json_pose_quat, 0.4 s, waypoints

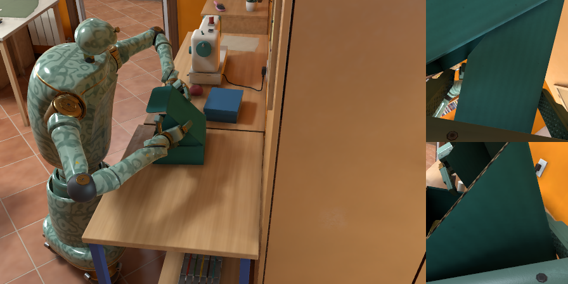R 497 -63 137, 19 96 -19, 87 -7 50, 99. L 471 82 149, 37 -91 -19, 73 16 66, 102. Base. Camera 805 -1396 1026, -10 81 -58, 99 13 0
{"right": {"position": [0.497, -0.063, 0.137], "rotation": [0.261, -0.447, -0.629, -0.579], "gripper": 0.099}, "left": {"position": [0.471, 0.082, 0.149], "rotation": [0.620, 0.634, 0.440, -0.142], "gripper": 0.102}, "base": [0.000, 0.000, 0.000]}

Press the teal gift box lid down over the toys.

{"right": {"position": [0.497, -0.063, 0.136], "rotation": [0.262, -0.448, -0.628, -0.579], "gripper": 0.098}, "left": {"position": [0.451, 0.120, 0.163], "rotation": [0.636, 0.690, 0.343, -0.052]}}
